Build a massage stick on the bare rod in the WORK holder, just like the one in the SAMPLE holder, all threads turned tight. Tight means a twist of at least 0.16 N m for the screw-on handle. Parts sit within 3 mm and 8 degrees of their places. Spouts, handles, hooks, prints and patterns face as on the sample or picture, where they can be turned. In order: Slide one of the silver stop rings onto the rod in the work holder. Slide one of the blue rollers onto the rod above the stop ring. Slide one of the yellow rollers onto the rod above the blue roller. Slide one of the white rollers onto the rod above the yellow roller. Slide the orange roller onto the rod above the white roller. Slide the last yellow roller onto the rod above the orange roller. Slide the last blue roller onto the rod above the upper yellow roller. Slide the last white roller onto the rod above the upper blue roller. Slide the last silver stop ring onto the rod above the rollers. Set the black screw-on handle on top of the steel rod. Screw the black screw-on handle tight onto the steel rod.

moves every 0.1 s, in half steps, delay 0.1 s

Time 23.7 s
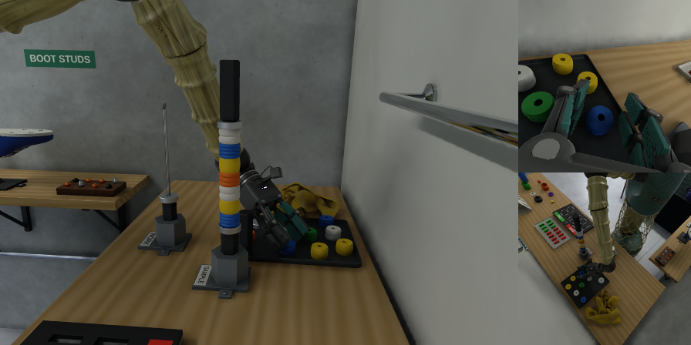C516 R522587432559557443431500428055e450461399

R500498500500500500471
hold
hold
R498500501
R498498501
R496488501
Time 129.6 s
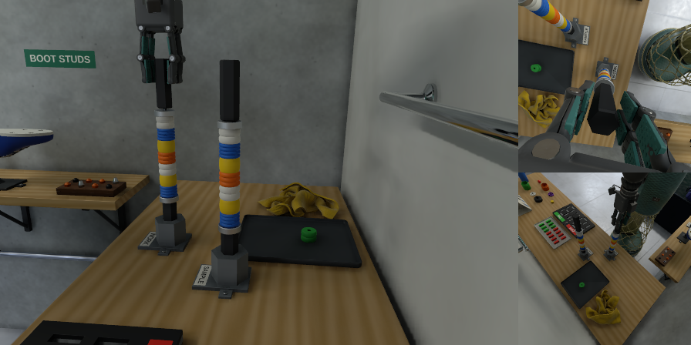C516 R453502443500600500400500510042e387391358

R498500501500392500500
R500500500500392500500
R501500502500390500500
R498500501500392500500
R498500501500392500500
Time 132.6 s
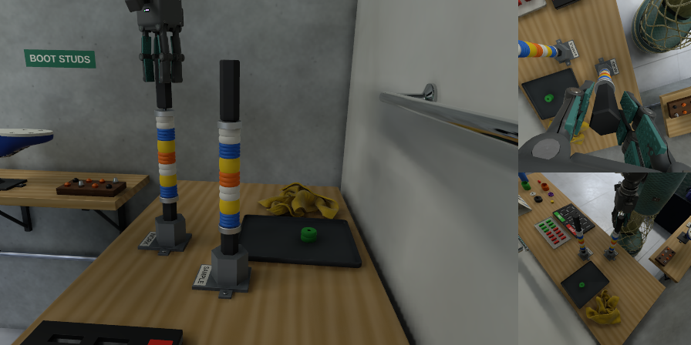C516 R453502443500600500422500562042e437455324

hold
R500498500500500500475
hold
hold
hold
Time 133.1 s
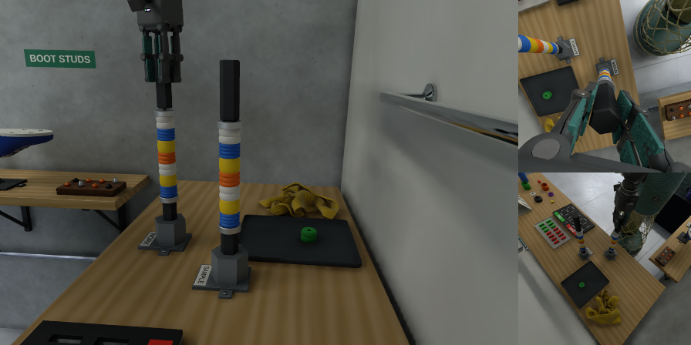C516 R453502443500600500420500560029e437455324

R498500501500508500500
R498500501500536500500
R498500501500564500500
R498500501500586500500
R498500501500598500500
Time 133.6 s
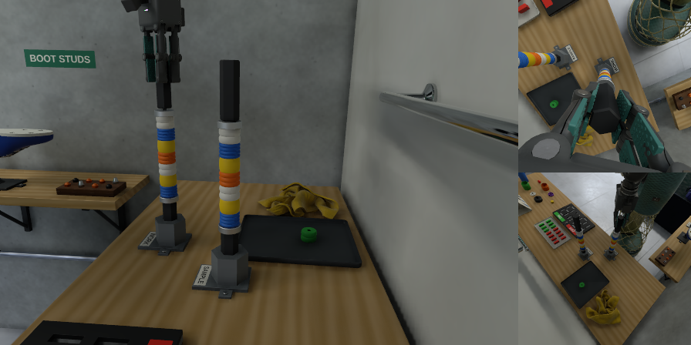C516 R453502443500600500437500578029e436453324

R500500500500606500500
R500500500501608502500
R498500501501608502500
R498500501500608500500
R498500501500610500500
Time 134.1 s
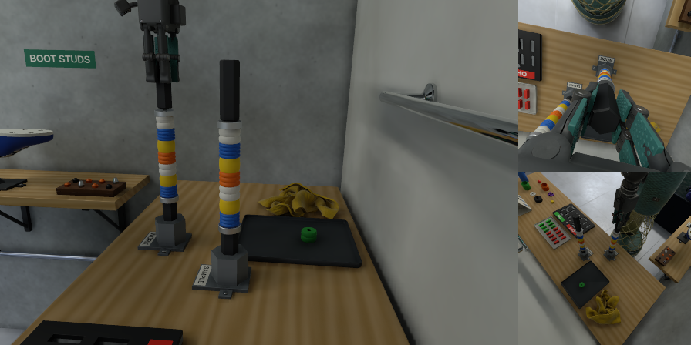C516 R453502443500600500528500596029e433447325

R498500501500610500500
R498500501500608500500
R501500502501610502500
R501500502501610502500
R498500501500608500500e481470507
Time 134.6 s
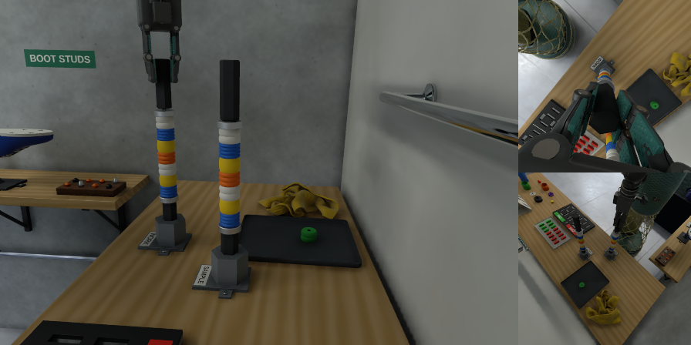C516 R453502443500600500596500527029e428438326

R498500501500608500500
R498500501500608500500
R498500501500610500500
R498500501500610500500
R498500501501610502500
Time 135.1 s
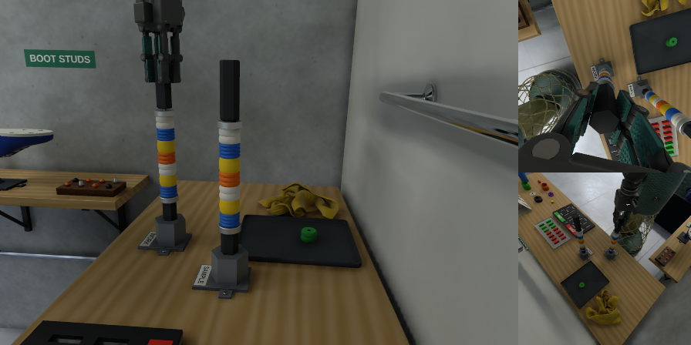C516 R453502443500600500574500433029e422429328

R498500501501608502500
R498502501499608503500
R498502501498608501500
R499502503498610501500
R498502501498610501500
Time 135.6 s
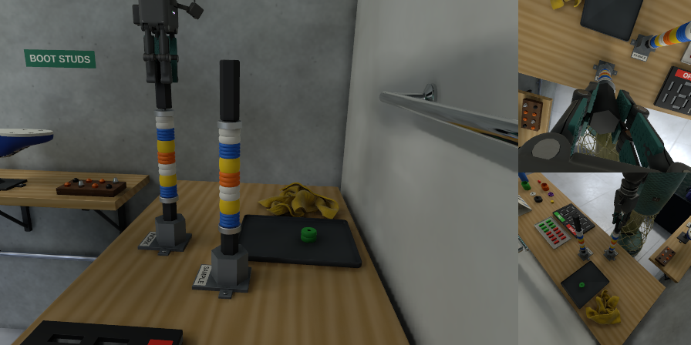C516 R453502443500600501482501402029e412415334

R500502500498608501500
R500502500498608501500
R498502501498608501500
R498502501498608501500
R498502501498610501500
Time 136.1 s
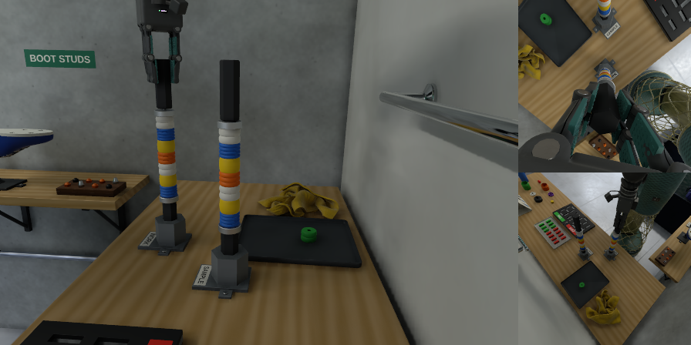C516 R453502443500600501407500463029e397399347

R501502502498606501500
R501502502498592501500
R500502500498572501500
R498502501498548501500
R498502501498528501500e472484543
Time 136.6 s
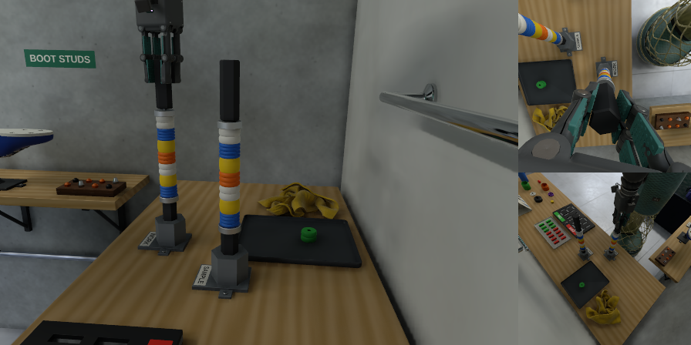C516 R453502443500600501413500549029e381388365

R500502500498512501500
hold
hold
hold
hold
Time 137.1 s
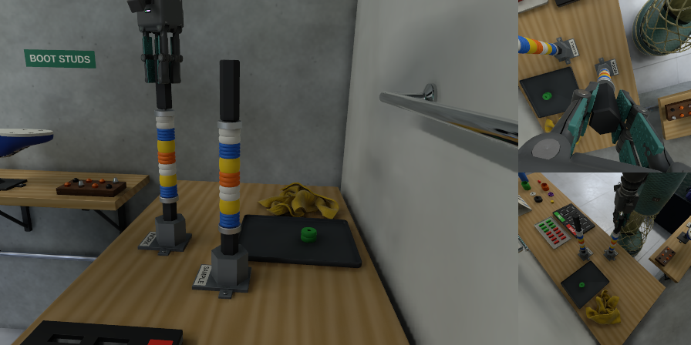C516 R453502443500600500420500560029e378386370

hold
R498502501500498500513
R498502501
hold
hold
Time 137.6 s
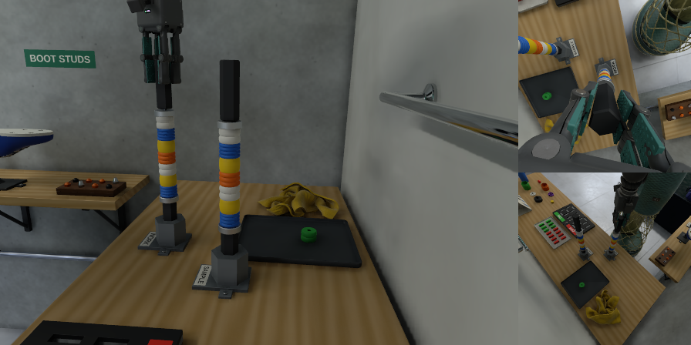C516 R453502443500600500420500560039e378386370

R499500503500482500500
R498500501500452500500
R500500500500424500500
R502500499500404500500
R500498500500396500500
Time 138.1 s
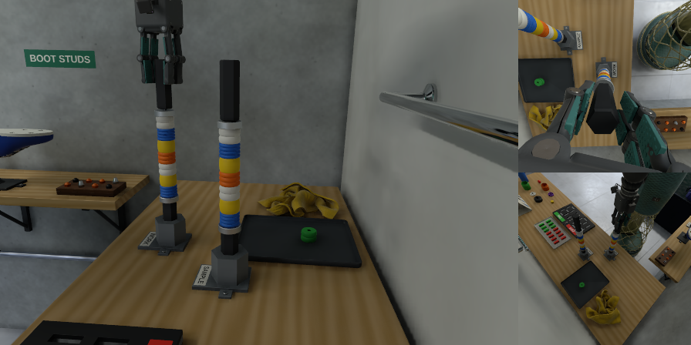C516 R453503443500600500405500532042e383389363

R498498501500392500500
R498500501502392499500
R500500500502392499500
R500500500500392500500
R498500501500392500500
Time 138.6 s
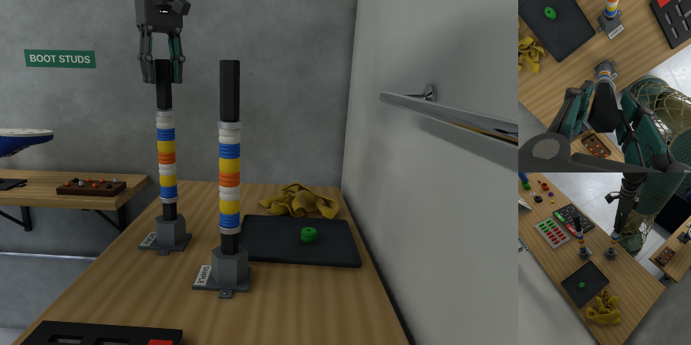C516 R453503443500600500422500437042e401402343

R499500503500392500500
R500500500500392500500
R500500500500392500500
R498500501500390500500
R499500503500392500500
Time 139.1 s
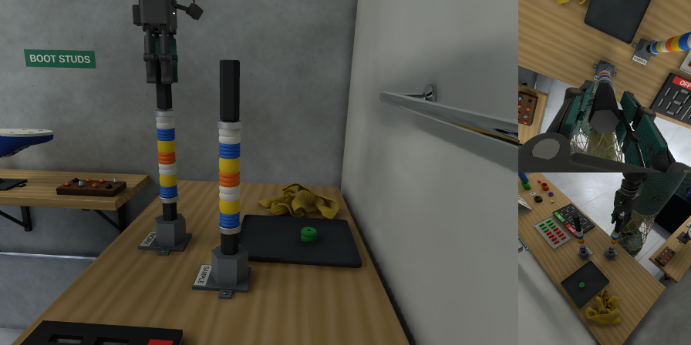C516 R453503443500600500512500401042e415419332

R499500503500392500500
R500500500500392500500
R500500500500390500500
R498500501500390500500
R498500501500392500500
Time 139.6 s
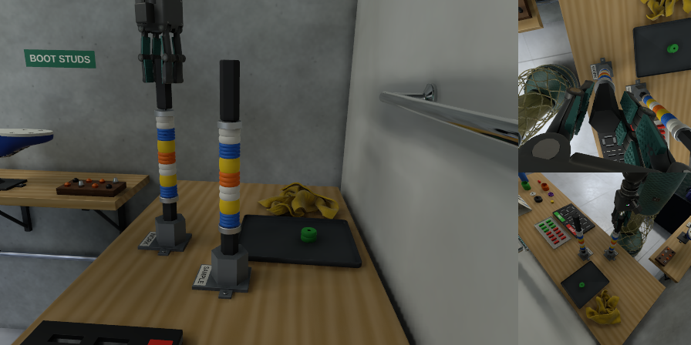C516 R453503443500600500590500457042e424432327

R498500501500392500500
R498498501500392500500
R500500500500392500500
R501500502500390500500
R500500500500390500500
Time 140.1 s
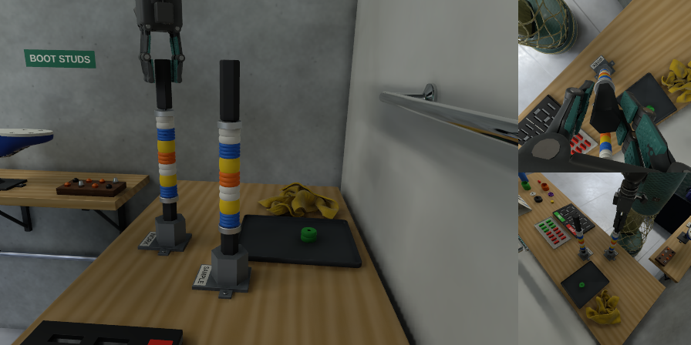C516 R453503443500600500584500554042e430442325

R498500501500392500500
R498500501499392498500
R498498501499392498500
R498500501500392500500
R498500501498394501500
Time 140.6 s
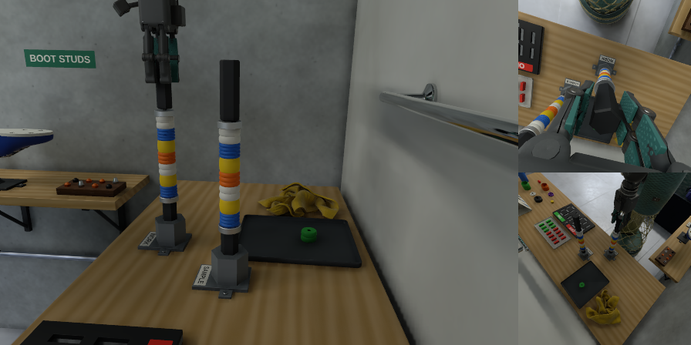C516 R453503443500600500498500600042e434449324

R501500502500404500500
R499498503500418500500
R498500501500436500500
R498500501499460498500
R500500500500480500500
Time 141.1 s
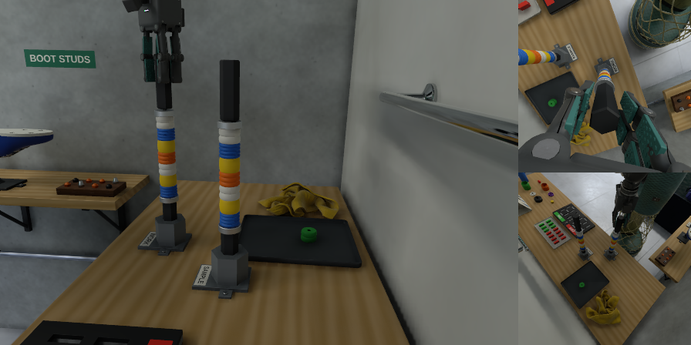C516 R453503443500600500426500567042e437454324

R498498501500492500500
hold
hold
R499500503500500500475
hold
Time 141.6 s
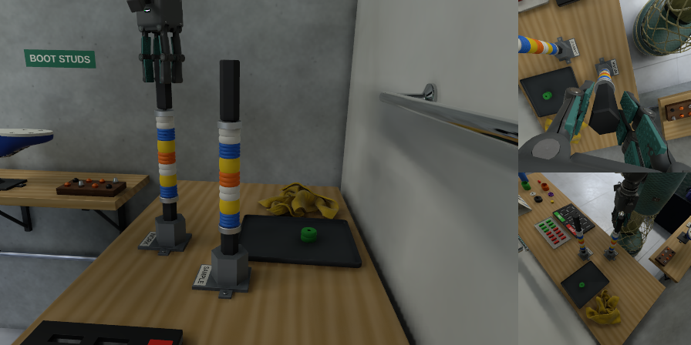C516 R453503443500600500420500560042e437455324

R500500500
hold
R498498501500514500500
R498498501500544500500
R498498501500572500500
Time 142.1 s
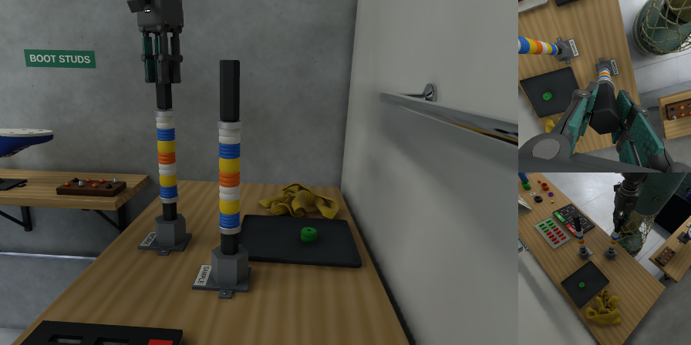C516 R453503443500600500422500563029e437455324

R498498501500592500500
R498498501500604500500
R498500501500608500500
R498500501500608500500
R498500501500606500500
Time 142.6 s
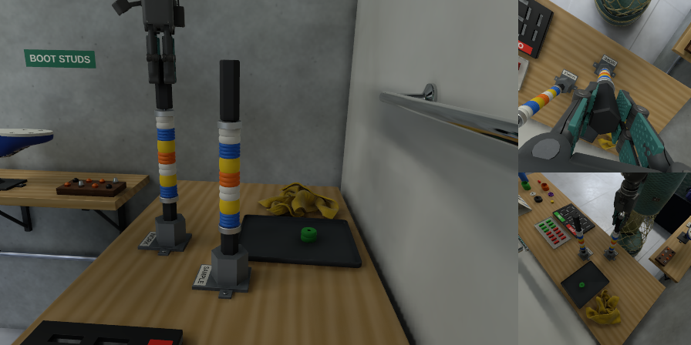C516 R453503443500600500495500600029e434449324

R500500500501606502500
R500500500501608502500
R498500501500608500500
R498500501500608500500
R498500501500608500500
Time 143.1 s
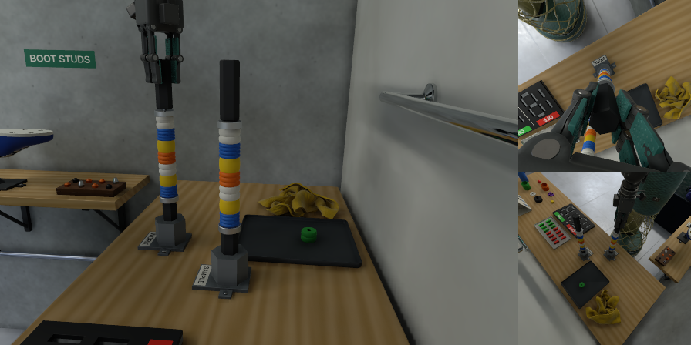C516 R453503443500600500581500558029e430442325

R498500501500608500500
R498500501501608502500e481470507
R498500501501606502500
R498500501499606503500
R498500501499608503500
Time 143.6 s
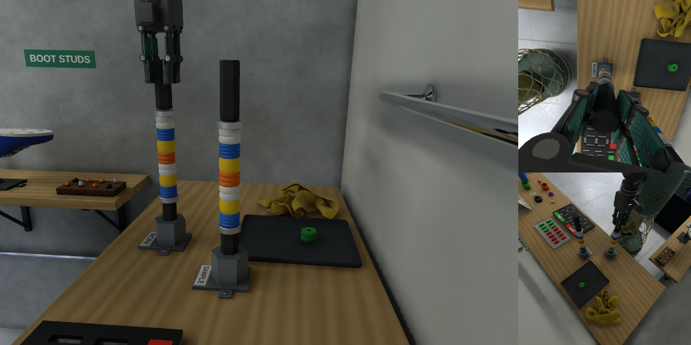C516 R453503443500600501593500463029e425433327

R498500501498608501500
R498500501500608500500
R498500501500606500500
R498500501500608500500
R498500501498608501500
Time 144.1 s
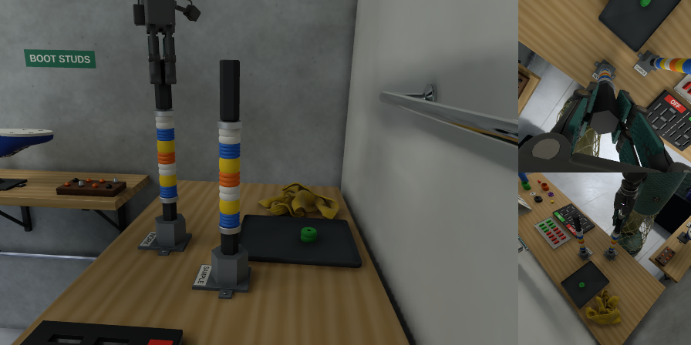C516 R453503443500600501519501402029e416420331

R498500501498606501500
R500500500498594501500
R500500500498566501500
R500500500498544501500
R500500500498536501500
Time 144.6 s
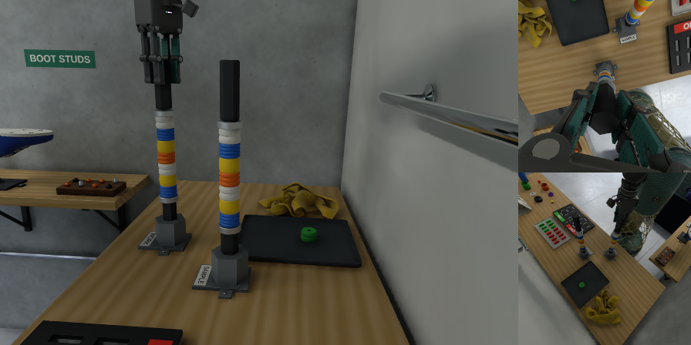C516 R453503443500600501437501422029e405407339

R498500501498536501500
R499502503498536501500
R498502501498540501500e493492509
R498502501500554500500e512512491
R500500500500552500500e519520484
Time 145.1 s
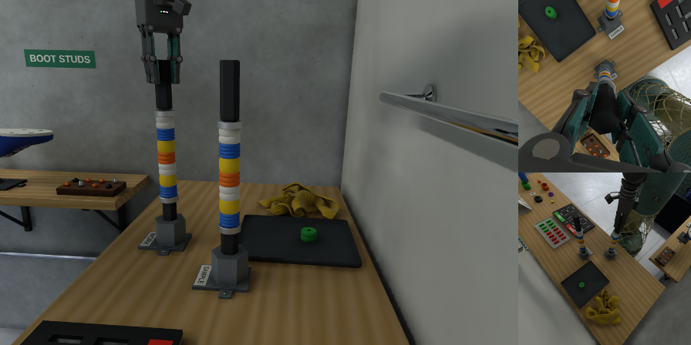C516 R453503443500600500414500448029e400402344

R500500500500500500500e500500500
hold
hold
hold
hold
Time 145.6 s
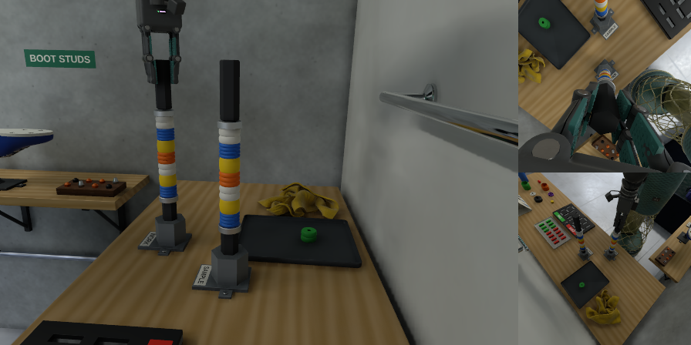C516 R452503443501600500409501458029e401403343

hold
hold
hold
hold
R500500500500500500527
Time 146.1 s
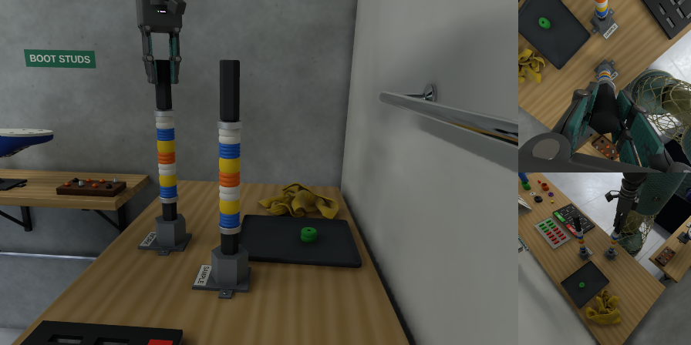C516 R453503443501600500409501458029e401403343

hold
hold
hold
hold
R498492501e504504494
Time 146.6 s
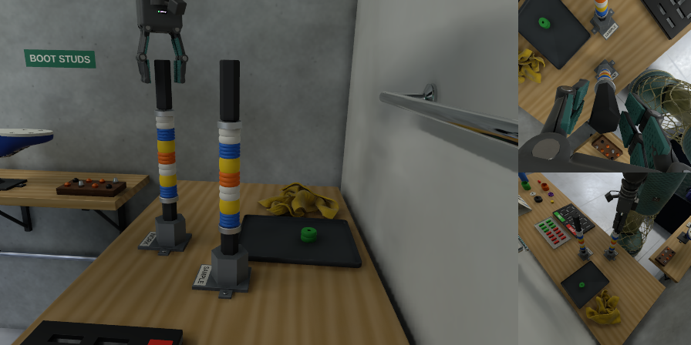C516 R453503443501600500409501458056e401403343

R498480501e508510486
R498460501e515522473
R498440501e525534460
R490424497e530542452
R481414495e534550450
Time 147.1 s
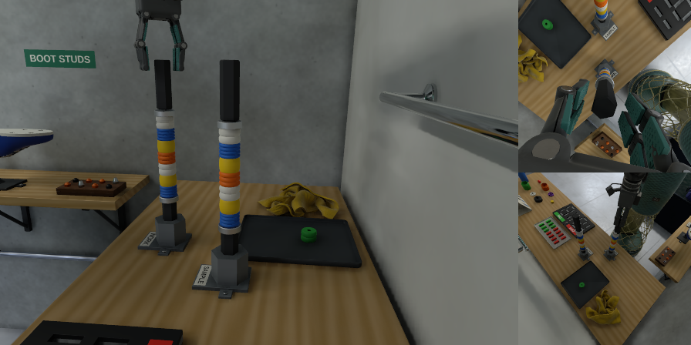C516 R452495443501600500409501458056e404407337

R465424492e533552453
R449448490e528548457
R451470489e522538468
R463486493e514526482
R480496497499500503500e510514492
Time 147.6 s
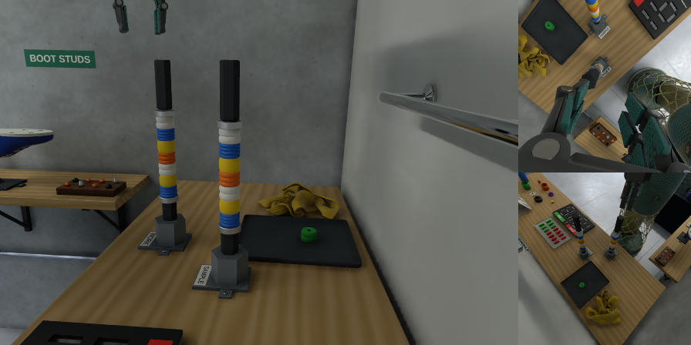C516 R443478441501600500409501458056e411419325

hold
R498500501
hold
hold
hold
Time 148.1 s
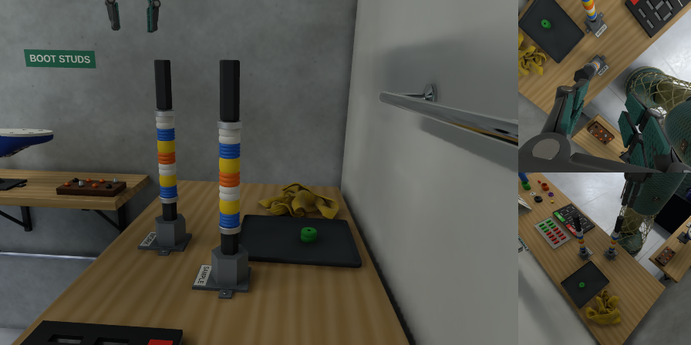C516 R441478440500600500409500458056e412421324

hold
hold
hold
hold
hold
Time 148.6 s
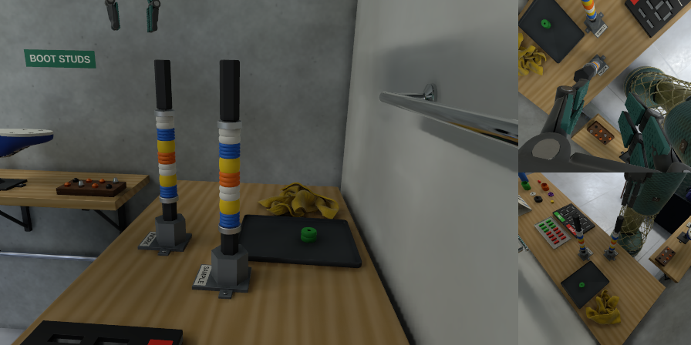C516 R441478440500600500409500458056e412421324

done
